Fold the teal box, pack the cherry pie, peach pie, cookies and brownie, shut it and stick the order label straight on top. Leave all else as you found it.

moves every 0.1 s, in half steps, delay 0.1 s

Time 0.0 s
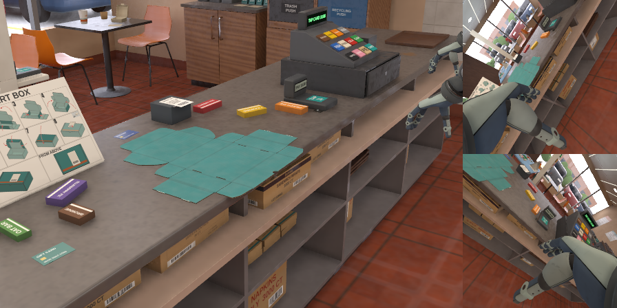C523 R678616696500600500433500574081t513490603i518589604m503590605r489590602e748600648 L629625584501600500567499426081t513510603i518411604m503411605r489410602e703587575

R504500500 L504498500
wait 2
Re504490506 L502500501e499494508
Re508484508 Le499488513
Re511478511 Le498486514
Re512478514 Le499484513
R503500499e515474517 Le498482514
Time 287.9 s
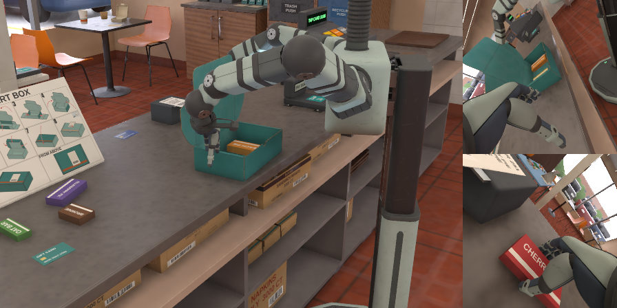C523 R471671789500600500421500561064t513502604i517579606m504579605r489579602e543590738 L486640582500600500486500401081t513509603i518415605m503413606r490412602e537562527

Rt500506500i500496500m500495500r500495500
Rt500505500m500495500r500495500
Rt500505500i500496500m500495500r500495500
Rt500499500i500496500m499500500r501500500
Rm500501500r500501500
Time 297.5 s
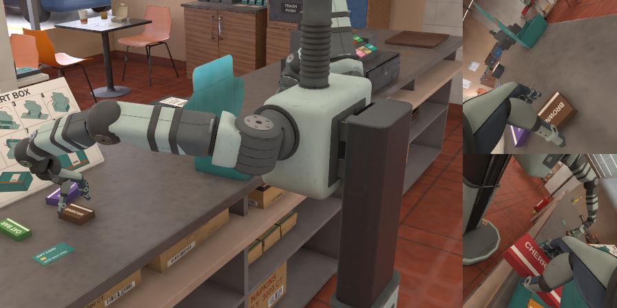C523 R537641642500600500438500422050t513509604i518572606m504572605r490571602e565538628 L395666564500600500446500416080t513507604i517417606m503412605r490414602e437590509

L503528499t500492502i500503501m500504501
Lt500502500i500501500m500501500
Lt500503499i500499500
Lt500504499i500499500m500501500r500502500
Lt500497499i500500499m500505500r500505500
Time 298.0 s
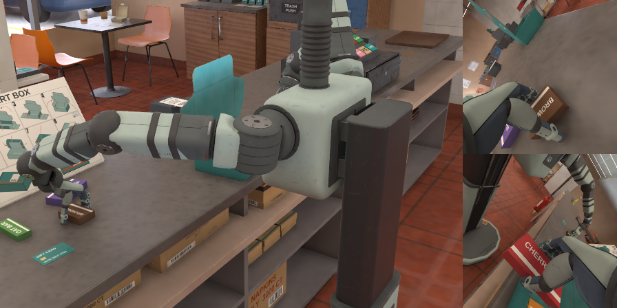C523 R537641642500600500438500422050t513509604i518572606m504572605r490571602e565538628 L395673564500600500446500416076t513504605i517417606m503415605r490414602e437595510

Lr500505500
Lt500496500i500502500m500505500r500505500
Lt500496500i500504500m500505500r500505500
Lt500494500m500505500r500506500
Rt501518498r500497500 Lt500495500m500505500r500505500
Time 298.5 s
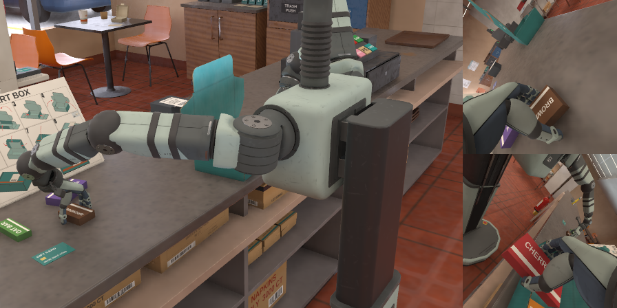C523 R537641642500600500438500422050t513509604i518572606m504572605r490571602e565538628 L395673564500600500446500416068t513501605i517419606m503422605r490421602e437595510

Lt500495500i500503500m500505500r500505500
Lt500495500i500503500m500505500r500505500
Lm500505500r500505500
Lt500496500i500503500m500505500r500505500
Lt500501500i500503500m500500499r500502500
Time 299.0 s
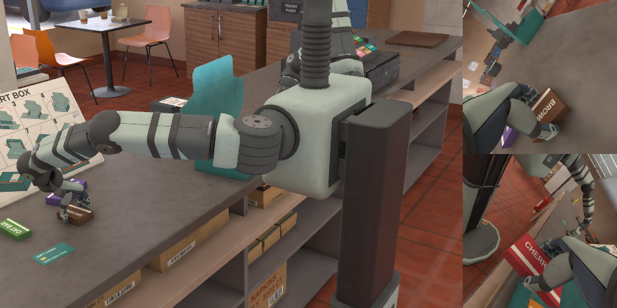C523 R537641642500600500438500422050t514509605i518572606m504572605r490571602e565538628 L395673564500600500446500416055t513494605i517424606m503428605r490428602e437595510

Lm500499500r500499500
Li500503500r500499500
Li500503500
Li500503500
Li500503500
Lt500496500i500501500m500501500r500501500
Lt500489500i500504500m500503500
Lt500482498i500507499m500505499r500502500
Lt500482498i500509499m500505499r500503500
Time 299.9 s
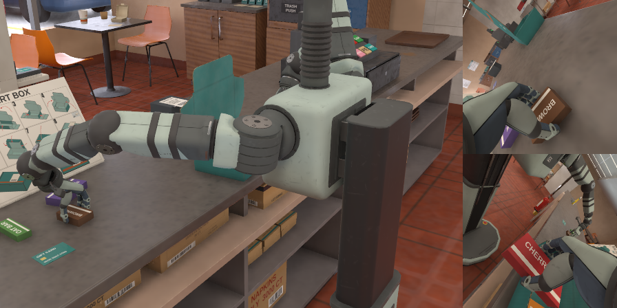C523 R537641642500600500438500422050t514509605i518572606m504572605r490571602e565538628 L395673564500600500446500416052t513493605i517429606m503429606r490429602e437595510

Lt500482498i500511499m500506499
Lm500507499
hold
Lr500503500
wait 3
L504496500
hold
hold
Rt499518497
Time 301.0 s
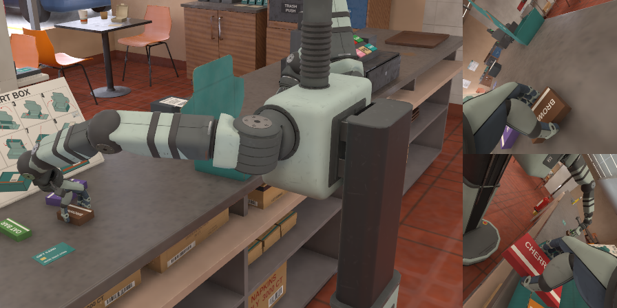C523 R537641642500600500438500422050t514509605i518572606m504572605r490571602e565538628 L396673564500600500446500416050t513492605i517429605m503430605r490430602e437595510

hold
L503474497
L503430497
L512396498
L526388496
L544400493
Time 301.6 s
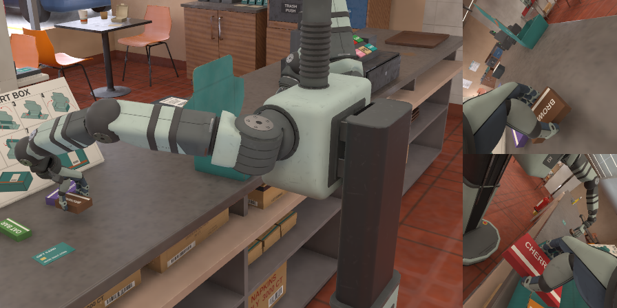C523 R537641642500600500438500422050t513509604i518572606m504572605r490571602e565538628 L396661564500600500446500416050t513492605i517429605m503430605r489430602e438585508

L560414493500502500500
R483498489 L577438491e521440455
R449498467500498500500 L595466490499504497500e522456444
R419496450 L607486489e520468443
R407496443500498500500 L610494486500504500500
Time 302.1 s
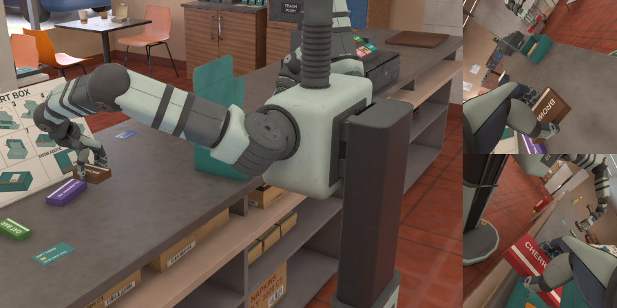C523 R533641640500600500438500421050t513509604i518572606m504572605r490571602e563538627 L413642562500600500445500417050t513492605i517429605m503430605r489430602e444567495

R403496442500496500500 L612496487
R405496442501496503500 L614494487500504500500
R406496445 L615492490
R406496445499498502500 L615492490501504498500
R425496455 L590496492
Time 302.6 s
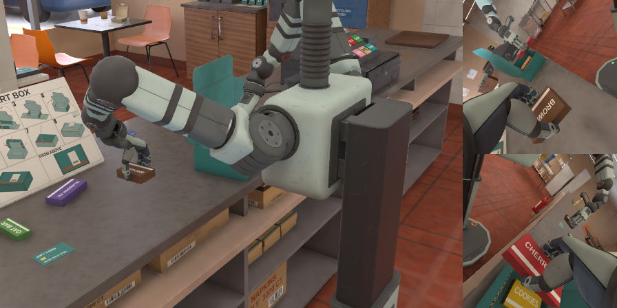C523 R507640625500600500441501420050t513509604i518572606m504572605r490571602e550538622 L442641559499600500443500418050t513492605i517429605m503430605r489430602e450560481

R463498475 L545498495
L513498499
hold
hold
hold
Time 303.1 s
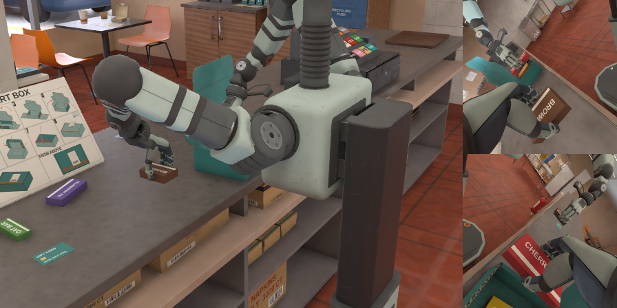C523 R497640619500600500441500419050t513509604i518572606m504572605r490571602e545539620 L453640558500600501442501419050t513492605i517429605m503430605r489430602e451559478

hold
R504498502
hold
hold
R504498500
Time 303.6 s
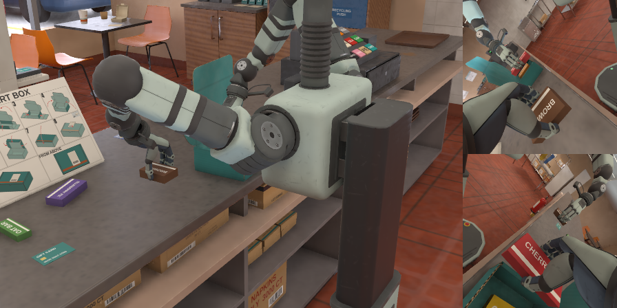C523 R497640619500600500441500419050t513509604i518572606m504572605r490571602e545539620 L453640558500600501442501419050t513492605i517429605m503430605r489430602e451559478

hold
Rt501518498
B498495501
B494486502
B490475504
B486465506
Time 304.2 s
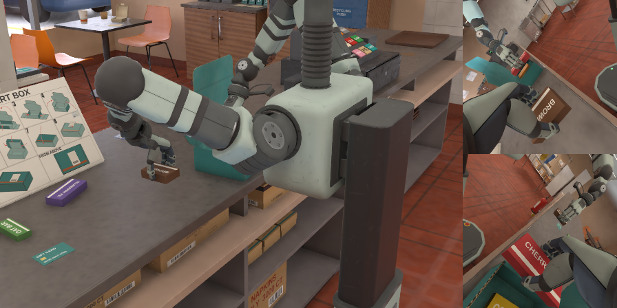C523 R499640620501600500442500419050t514509605i518572606m504572605r490571602e547539621 L455641559501600501442501419050t513492605i517429605m503430605r489430602e454559479

B482456507
B479449508
B477444509
B475439511
B474437511
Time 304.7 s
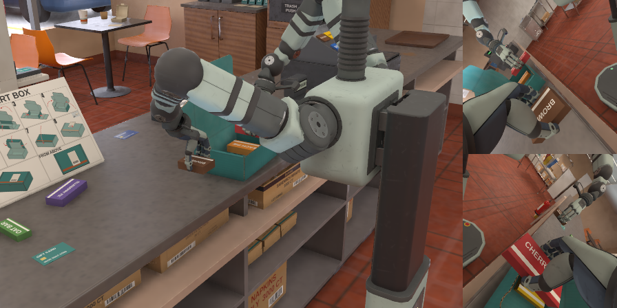C523 R521640634500600500444500417050t514509605i518572606m504572605r490571602e566539635 L479640572500600501444501417050t513492605i517429605m503430605r489430602e476559490

B474436511
B475437510
B475439510
B477443509
B479449509
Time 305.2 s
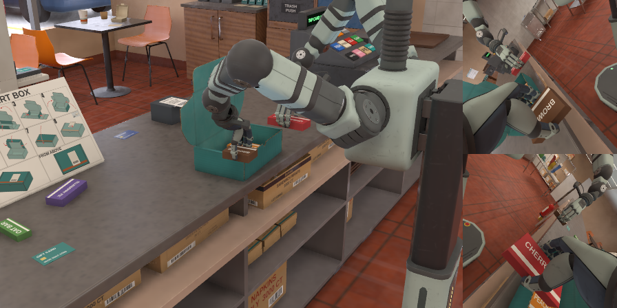C523 R547640652500600500447500415050t514509605i518572606m504572605r490571602e592539654 L508640588500600500448500415050t513492605i517429605m503430605r489430602e508560506

B483457507
L498500495500500500500 B486466506
B490476504
Lt499482498 B494486503
hold
